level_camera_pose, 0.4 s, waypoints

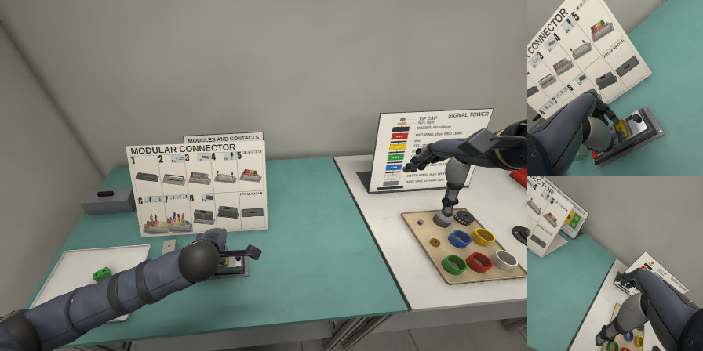R 326 318 311, 0 100 0, -10 0 99, 96, tips 15 -12 123, 21 106 124, 4 106 125, -13 107 122, -28 104 102. L -115 589 306, 0 100 2, 10 2 -99, 5, tips 15 -32 124, 15 -61 125, 7 -43 75, -10 -40 66, -22 -39 59. Base. Head -6 43. Camera 656, 0 68 73, 100 0 0
R581579328500600500490500599096t500500500i500500500m500500500r500500500l500500500 L471647327500600502510502401005t500500500i500500500m500500500r500500500l500500500 B500500500 E500500

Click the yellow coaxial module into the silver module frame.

R581580328500600500490500599096 L471649327500600501511501401005t500500501
